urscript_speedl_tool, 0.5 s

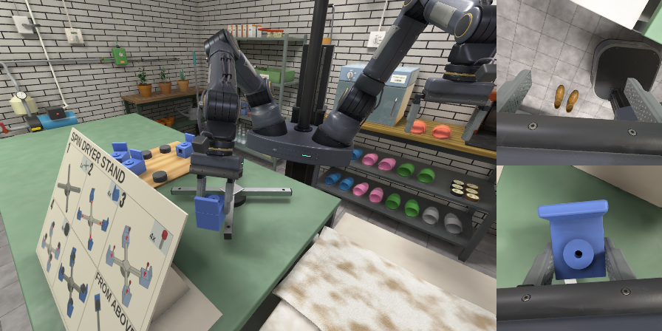R -73 330 402, -8 93 -36, -98 0 20, 52. L 474 183 527, 0 100 0, -92 0 39, 110. Base. Camera 1250, 1 48 88, 100 -2 0

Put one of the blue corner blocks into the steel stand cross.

speedl(in_tool([0.042, -0.073, 0.135, 0.15, -0.02, -0.34]), a=5) # right
rq_move(159) # right
speedl(in_tool([0.000, -0.001, 0.000, 0.00, 0.00, 0.00]), a=5) # left
rq_move(0) # left
set_base([0.000, 0.000, 0.000])
